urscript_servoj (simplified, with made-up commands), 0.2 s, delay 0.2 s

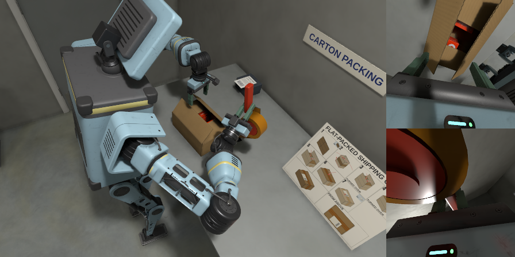R joints 72 66 -88 125 -75 -55 -57, 489 -218 346, 78 37 50, -33 93 -18, 22. L joints 98 20 -82 105 89 -97 15, 394 35 216, 0 0 -100, -94 -35 0, 96. Torso joints 505. Base. Camera -68 -773 1066, 31 57 -76, 89 -45 2
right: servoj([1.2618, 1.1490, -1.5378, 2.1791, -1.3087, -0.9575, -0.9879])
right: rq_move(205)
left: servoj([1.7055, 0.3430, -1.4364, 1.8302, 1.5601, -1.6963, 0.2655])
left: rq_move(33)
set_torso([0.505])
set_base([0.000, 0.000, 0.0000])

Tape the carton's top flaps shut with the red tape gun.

right: servoj([1.2638, 1.1446, -1.5376, 2.1825, -1.3063, -0.9556, -1.0031])
right: rq_move(255)
left: servoj([1.7038, 0.3531, -1.4349, 1.8412, 1.5604, -1.6946, 0.2659])
set_base([-0.001, 0.005, -0.0080])
